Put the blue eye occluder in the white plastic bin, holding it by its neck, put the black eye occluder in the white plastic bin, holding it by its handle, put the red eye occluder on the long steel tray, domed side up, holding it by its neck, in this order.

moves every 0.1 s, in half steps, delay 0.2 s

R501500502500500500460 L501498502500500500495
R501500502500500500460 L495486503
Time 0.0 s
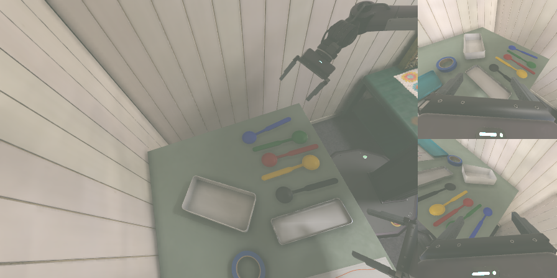C560 R543664378432555452428457554110e658619381 L566669261427551545554503584110e658576203

R502498500500500500460 L487468505499498498485
L475448509497496495500
L467430509497496495480
R501500502500500500460 L462418512497496495500
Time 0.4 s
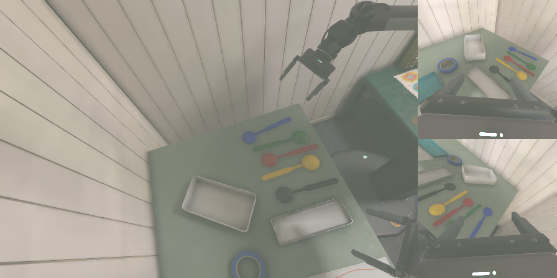C560 R543664378432555453428457554103e658619381 L564665262427553544553503585097e657574202

R501500502500500500460 L458412513497494493489
R503500503500500500465 L458410513497494493500
L458410513497496495489
L458410513497496493500
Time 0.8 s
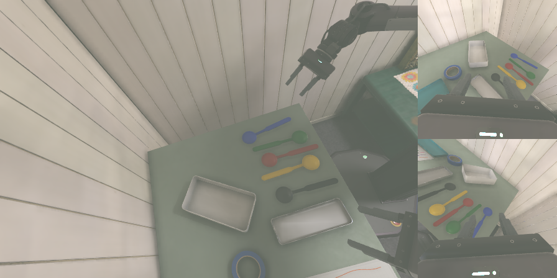C560 R543664378432556453428457554046e658619381 L555647264428557540550502587073e652562198

L458410513497494493490
L458410513497494493500
L458410513499496494490
L460412511499496494500
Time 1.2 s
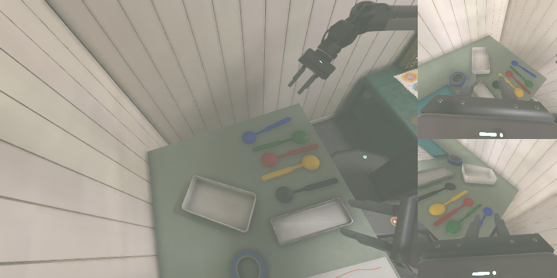C560 R543664378432556453428457554032e658619381 L545627266429561536546502589052e647553196

L463416510497496493493
L467426509497496495500
L472438508497496495497
L479452510497498495500
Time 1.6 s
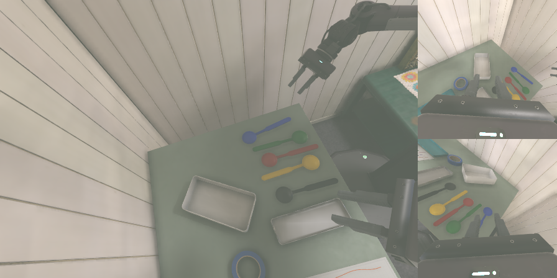C560 R543664378432556453428457554032e658619381 L536608268431564533543500590035e644564198

L486462507499498496500
L493476504
hold
hold
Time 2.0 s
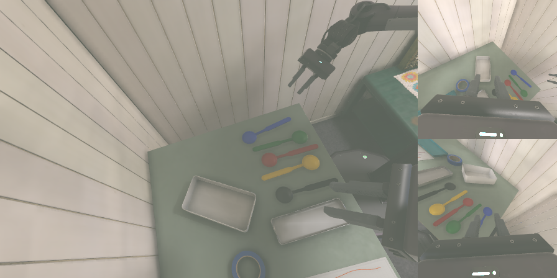C560 R543664378432556453428457554032e658619381 L531598269432567531541500591032e633573201

hold
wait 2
L501498502
L503498503
hold
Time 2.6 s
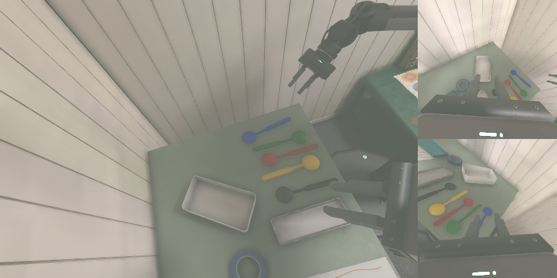C560 R543664378432556453428457554032e659619381 L531598269432567531541500591032e631574202

R503498503
hold
hold
hold
R500498502500498502500
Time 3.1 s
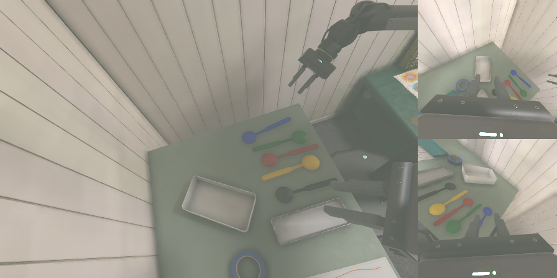C560 R543664379432556453428457554032e659619381 L531598269432567531541500591032e631574202

R496496499503496505500
R495494497507492506500
R491490496512488509500
R489486495516484512500
R485482493519480515500e485504511
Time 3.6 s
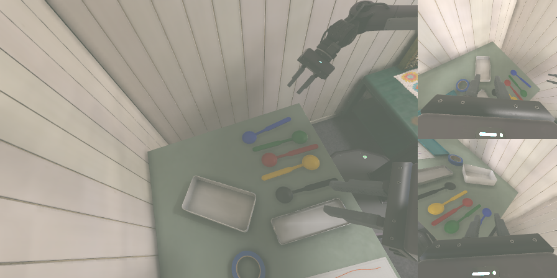C560 R542663378432555452427453550032e658619382 L531598269432567531541500591032e631574202

R482480490524478520500e481506510
R478478489528474523500e482506516
R478474487531470526500e479506522
R477470484534466528500e476506523
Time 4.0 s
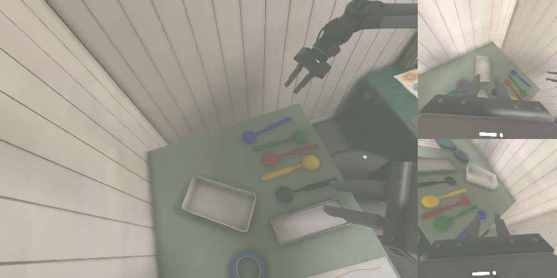C560 R539659376432554450428439531032e655620385 L531598269432567531541500591032e631574202

R475470484538464529500e473506527 L503498503
R475470482542462532500e471504528
R473466482543458537500e469502528
R476466480546456539500e466502531
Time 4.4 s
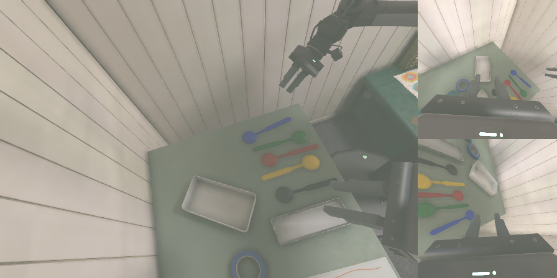C560 R533654372434554447439421495032e651621390 L531598269432567531541500591032e631574202

R476464478550454540500e466502533
R478464479552452543500e463500535
R480464479553450545500e463496535
R480464481555448546500e461494536
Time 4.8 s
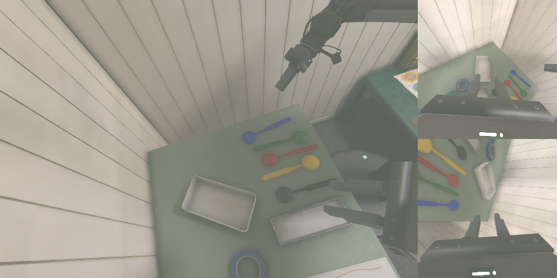C560 R527646368436554445474418450032e644621397 L531598269432567531541500591032e631574202

R482466481557448546500e458494538
R486468480559446548500e461492536
R488468483561444549500e461490536
R489470485561444549500e460486538
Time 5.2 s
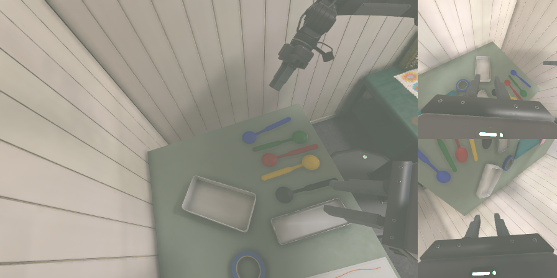C560 R522639363439556444525446419032e636620405 L531598269432567531541500591032e631574202

R491474486561444549500e460484538
R493474488562442549500e461482536
R494476492563442547500e461480534
R495480495561444547500e463478535
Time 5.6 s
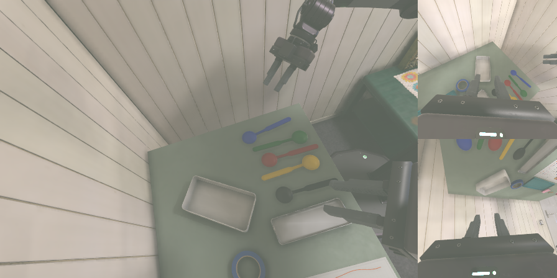C560 R519633359442560445570503429032e628617413 L531598270432567531541500591032e631574201

R497482497561444545500e465476535
R498484501560444543500e466474533
R499486504558444540500e468474532
R501488506558446540500e471472528
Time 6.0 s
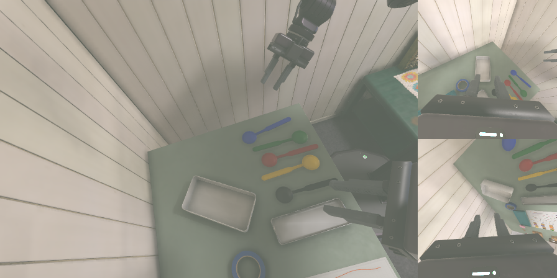C560 R517628357443564449581555478032e621612421 L531598270432567531541500591032e631574201

R500488508557446538500e473472529
R500490510555448535500e473470527
R499492514554452533500e478470526
R500492516551454528500e479472522
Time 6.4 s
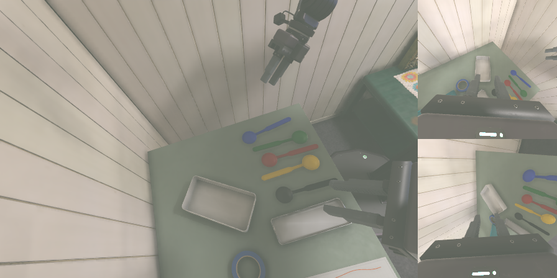C560 R517626358443568455557573539032e615606428 L531598270432567531541500591032e631574201

R500494516549454526500e479474520
R500494516548458525500e483474519
R502494517544462522500e486476517
R502496517541464518500
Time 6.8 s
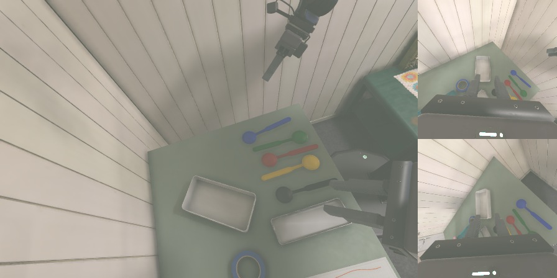C560 R516624362442572462519557580032e611600434 L531598270432567531541500591032e631573201

R502496517538466515500
R502496517532470514500
R500496516528474513500
R501498515526478510500
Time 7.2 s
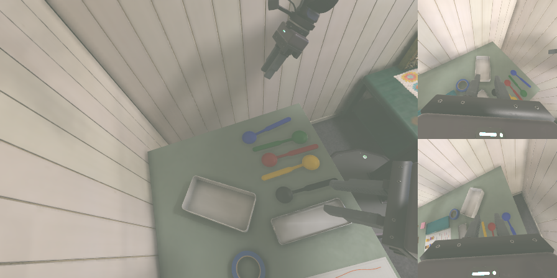C560 R516624365441574469487529595032e608594438 L531598270432567531541500591032e631574201

R501496513522482509500
R504498511517484506500
R504498509513488505500
R503498505509492504500
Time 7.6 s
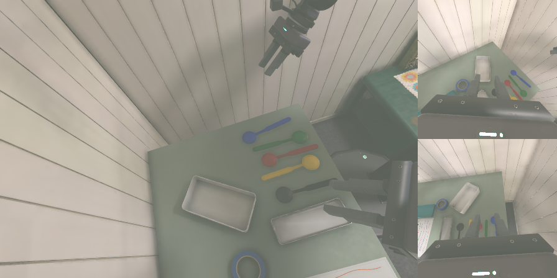C560 R515623368440575473469508595032e607591440 L531598270432567531541500591032e631574201

R501498502506496501500
R501498502
hold
hold
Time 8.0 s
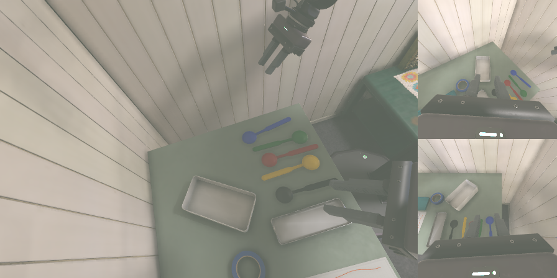C560 R515623370439576475462500592032e607589441 L531598270432567531541500591032e631574201

hold
hold
hold
R504498499
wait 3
R504500501 L502500500
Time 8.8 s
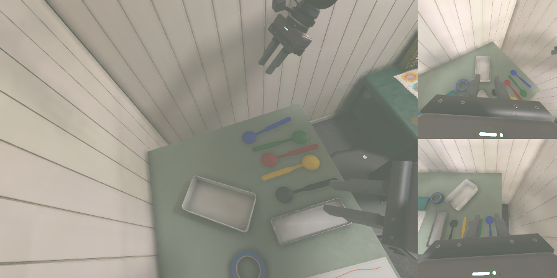C560 R516623369440576475462500593032e607589441 L531598270432567531541500591032e631574201

R504504501e500510498 L502504500e495512503
R502512500e499518498 L504512501e495520503
R502522500e497524497 L504520499e496526501
R502528500e499532498 L502528499e496532501
R502532500e499538498 L502534500e496538501
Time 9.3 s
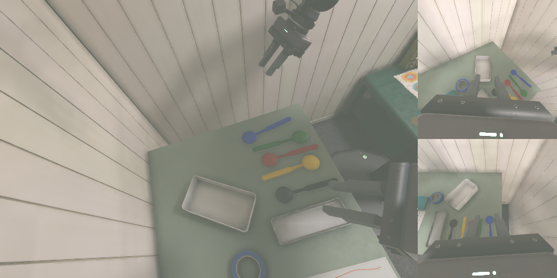C560 R516625369439576475462500593032e607591441 L531600270432567531541500591032e631575202

R502540500e500540498 L502540500e496542501
R502546500e502542500 L504546501e500544502
R504546501e502542500 L504548501e500544502
R504540501e500542498 L504540501e498542501
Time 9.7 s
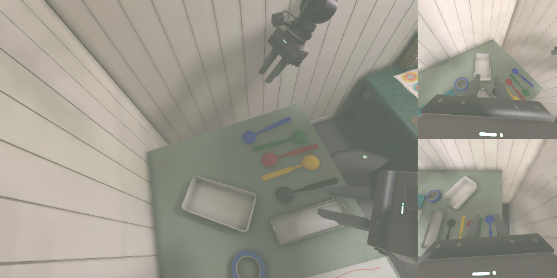C560 R516634369440576475462500593032e607598441 L531609270432567531541500591032e631583202

R502536500e499540498 L502534499e496540501
R502536500e499540498 L502536499e496540501
R502534500e498540500 L502536500e496540501
R502536500e498540500 L504536501e496542501
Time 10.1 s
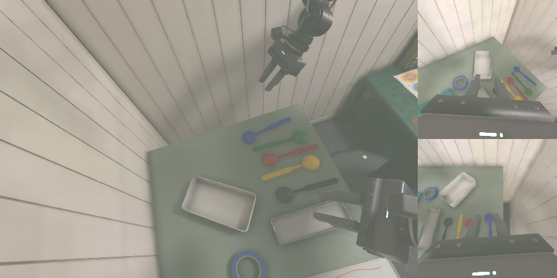C560 R516643369440576475462500593032e608607441 L531618270432567531541500591032e632591202

R502536500e498540500 L504536501e495542503
R504536501e499540498 L502536500e493542503
R502538500e499540498 L502538500e496542501
R502538500e499540498 L504538501e496542501
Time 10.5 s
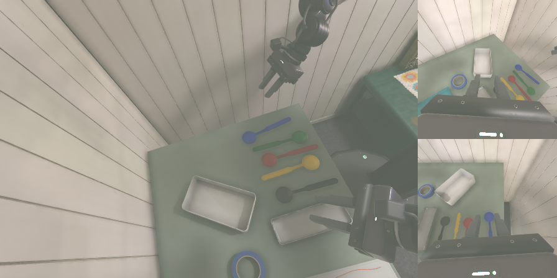C560 R516652369439576475462500593032e608615441 L531627270432567531541500591032e632600202

R502536500e499540498 L504536499e496540501
R502536500e499540498 L502534499e496540501
R502536500e499540498 L502536500e496542501
R502532500e496538499 L502534500e493540503
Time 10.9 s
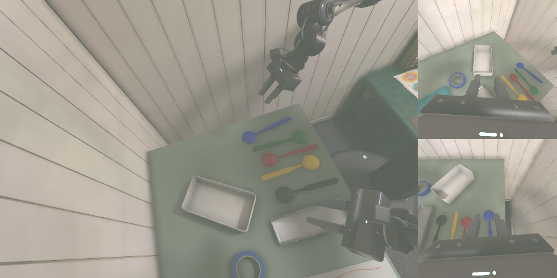C560 R516660369439576475462500593032e608624441 L531635270432567531541500591032e632608202

R502534500e496538499 L502534500e494540501
R504540501e500542498 L502538500e496542501
R502540500e500542498 L504540501e498542501
R502536500e499540498 L504538499e498542501
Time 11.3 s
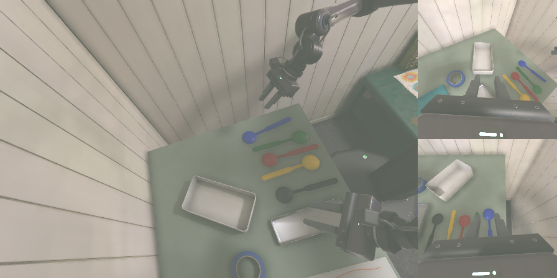C560 R516669369440576475462500593032e608632441 L531643270432567531541500591032e632617202

R502534500e498540500 L502536499e496540501
R502536500e498540500 L502536500e494542501
R502538500e499542498 L502538500e496544501
R502536500e499542498 L502536500e496542501
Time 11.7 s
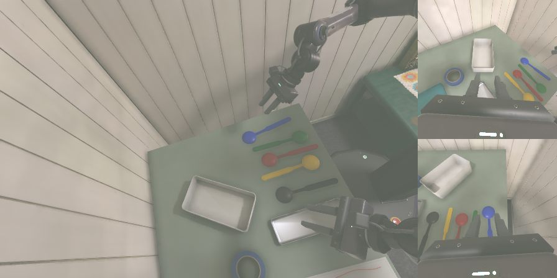C560 R516677370439576475462500593032e608641441 L531652270432567531541500591032e632625202

R502538500e499540498 L502536500e496540501
R502536500e498540500 L504536501e496540501
R502538500e498540500 L504538499e498542501
R502538500e498540500 L502538499e496544501
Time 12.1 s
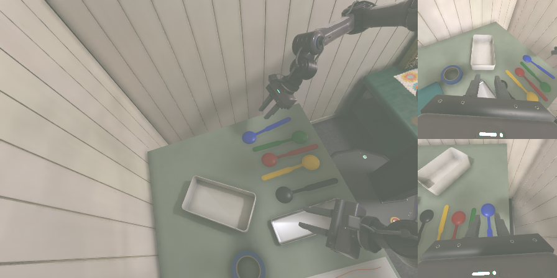C560 R516686370440576475462500593032e608650441 L531661270432567531541500591032e632634202

R502538500e499542498 L502538500e495544503
R502536500e500542498 L502538500e496542501
R502536500e499540498 L502536500e496540501
R502536500e498540500 L502536500e496540501
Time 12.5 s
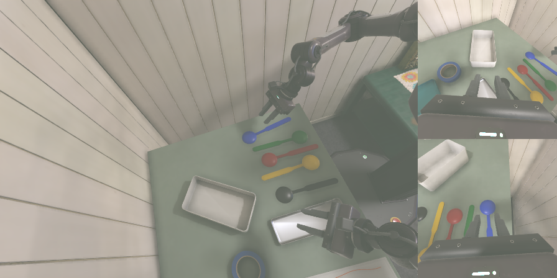C560 R516694370439576475462500593032e608658441 L531670270432567531541500591032e632643202

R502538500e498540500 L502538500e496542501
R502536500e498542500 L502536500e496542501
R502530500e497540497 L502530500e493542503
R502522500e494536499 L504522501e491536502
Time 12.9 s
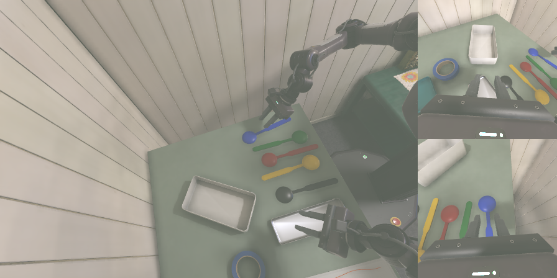C560 R516703370440576475462500593032e608667441 L531678270432567531541500591032e632651202

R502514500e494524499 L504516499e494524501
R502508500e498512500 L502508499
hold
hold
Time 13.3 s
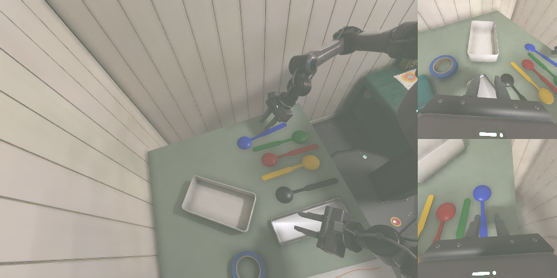C560 R516708370439576475462500593032e607674441 L531683270432567531541500591032e631658202

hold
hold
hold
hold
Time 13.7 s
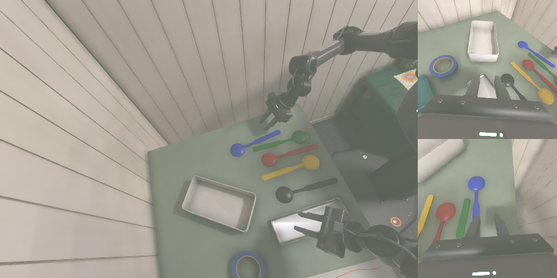C560 R516708370439576475462500593032e607674441 L531683270432567531541500591032e631659202

R491500488
R477502474
R463502463
R457504455500502502500
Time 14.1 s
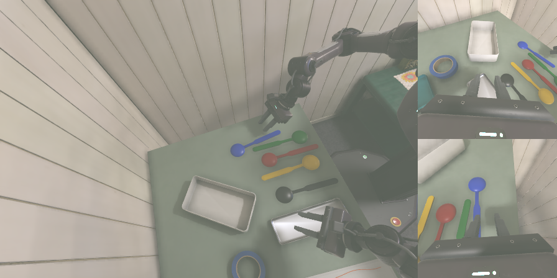C560 R514708368440576475462500593032e606675440 L531683270432567531541500591032e631659202

R456504451
R457506453500502500500
R463518465
R472530479
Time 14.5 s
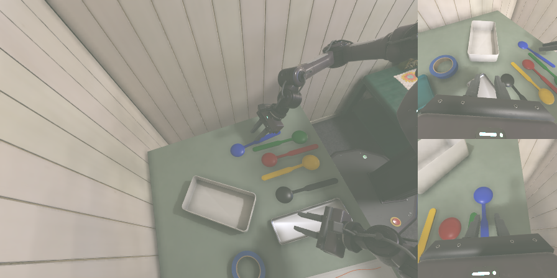C560 R504709358439575476463500593032e596680430 L531683270432567531541500591032e631659202

R480530489
R485528494
R490522498
R496514499
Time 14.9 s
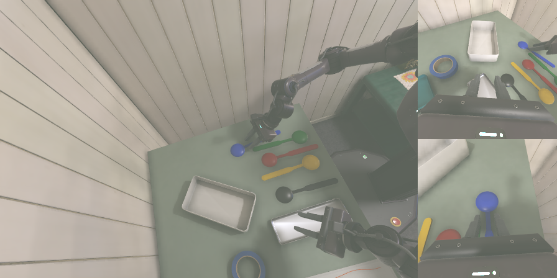C560 R498715353439576476463500593032e592682424 L531683270432567531541500591032e631659202

R500506500
hold
hold
R500504500500500500468
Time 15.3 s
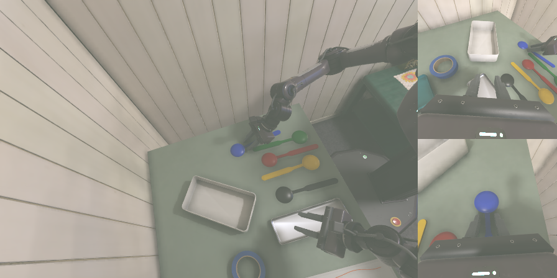C560 R497718352439575476464500593032e592682424 L531683269432567531541500591032e631658202

hold
hold
hold
hold
hold
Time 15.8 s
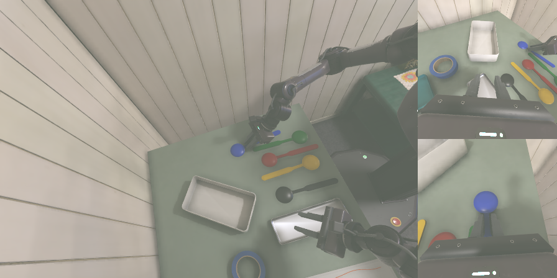C560 R497718353439575476464500593012e592682424 L531683270432567531541500591032e631659202

R502500499
R504486499
R502466500
R502448500e482498488
